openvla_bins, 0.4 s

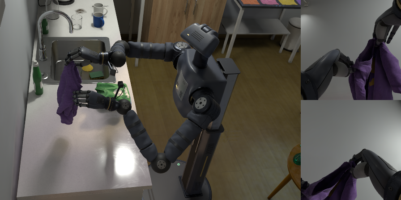R -363 -158 1576, -88 42 20, -44 -61 -66, 0, tips 16 47 121, 21 59 126, 4 56 124, -12 53 122, -27 55 109. L -334 -25 1583, -95 -9 31, 28 23 93, 0, tips 16 -40 125, 22 -52 126, 3 -48 126, -13 -47 122, -27 -49 110. Base. Camera 1434, 11 -74 -66

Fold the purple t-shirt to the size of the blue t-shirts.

133 124 127 125 143 146 0 128 128 128 128 128 128 128 128 128 128 128 128 128 128 128 132 120 148 165 113 130 0 128 128 128 128 128 128 128 128 128 128 128 128 128 128 128 128 128 128
